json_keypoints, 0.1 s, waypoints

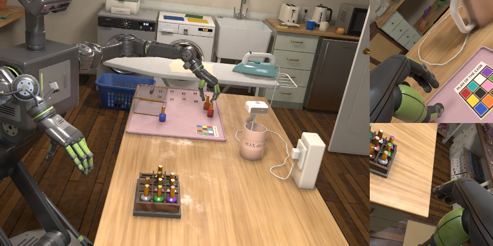R 386 -312 1058, 1 0 -100, 99 15 1, 96, tips 15 -12 123, 21 106 124, 4 106 125, -13 107 122, -28 104 102. L 477 598 973, 8 0 -100, -99 -13 -8, 25, tips 15 -27 125, 23 -66 126, 6 -67 125, -10 -40 66, -21 -39 60. Base. Camera 969 -1081 1626, -30 86 -41, 92 38 11
{"right": {"points": [385.8, -311.9, 1177.8, 329.0, -320.1, 1057.5, 443.8, -303.2, 1058.2], "thumb": [15.0, -12.0, 123.1], "index": [21.1, 105.7, 124.2], "middle": [4.0, 106.3, 125.3], "ring": [-12.5, 106.7, 121.6], "little": [-28.1, 104.4, 102.2]}, "left": {"points": [466.8, 598.5, 1093.1, 454.6, 594.9, 971.7, 498.8, 600.9, 975.3], "thumb": [14.9, -26.8, 124.5], "index": [23.3, -66.3, 125.6], "middle": [6.0, -66.9, 125.5], "ring": [-9.8, -40.2, 65.9], "little": [-21.2, -39.5, 59.6]}, "base": [0.0, 0.0, 0.000]}

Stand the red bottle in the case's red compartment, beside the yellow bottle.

{"right": {"points": [385.9, -311.2, 1177.9, 328.9, -319.6, 1057.7, 443.8, -303.2, 1058.1], "thumb": [14.9, -12.0, 123.1]}, "left": {"points": [461.4, 671.6, 1083.2, 449.4, 668.1, 961.8, 493.2, 674.1, 965.4], "thumb": [14.5, -26.7, 124.5], "ring": [-9.9, -39.6, 65.0], "little": [-21.1, -39.5, 59.7]}, "base": [-0.2, 0.1, 0.000]}
